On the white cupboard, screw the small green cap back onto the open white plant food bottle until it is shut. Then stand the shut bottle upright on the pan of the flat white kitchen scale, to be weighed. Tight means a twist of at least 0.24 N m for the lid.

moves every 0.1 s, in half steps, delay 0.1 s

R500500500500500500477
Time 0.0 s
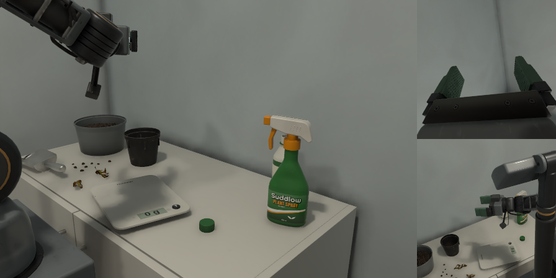C518 R451513458486506599401494487094e407472353

R506500500498502496500
R513502500493502489500
R530504502485504474500
R548508502477506459500
R562510501471506447500
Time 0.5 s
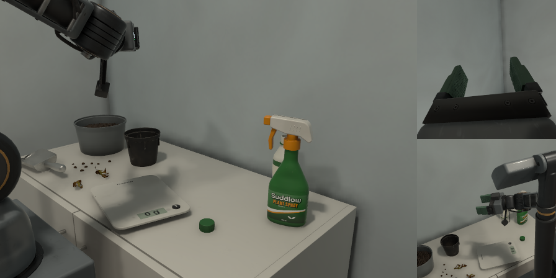C518 R456513459490516598401506489075e407472353

R571514500467504440500
R574516500464500438500
R574516500462494439500
R575518498461490441500
R575522498460486442500
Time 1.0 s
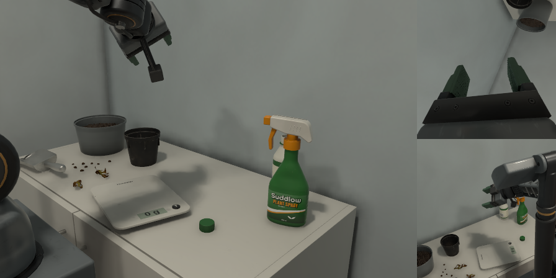C518 R475517459507547588418553478071e411471359

R575522498458482444500
R575524498457478445500
R578526498455476448500
R581528498452474451500
R586532497451472456500
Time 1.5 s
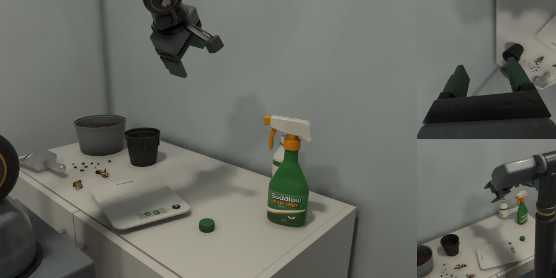C518 R495524458522571567459569440071e422469369

R590536495448472459500
R599542495444472463500
R606548495442472469500
R613558496443474475500
R613564496446478480500
